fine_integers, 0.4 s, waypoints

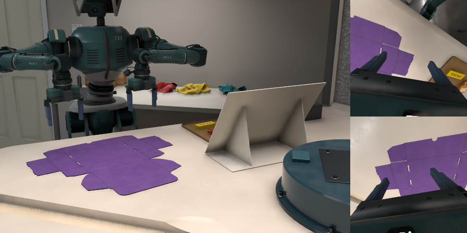R 521 -240 137, 0 1 -100, -31 95 1, 110. L 413 86 134, -1 0 -100, -32 95 0, 110. Base. Camera 2002 -370 542, -90 34 -27, 36 93 -1
52147,-23952,13745,-4871,30999,179,11000,41331,8577,13354,5009,-30945,41,11000,0,0,0

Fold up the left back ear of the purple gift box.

52093,-23998,13769,-4871,31004,56,11000,41244,8568,13411,5013,-30968,57,11000,2415,275,-965
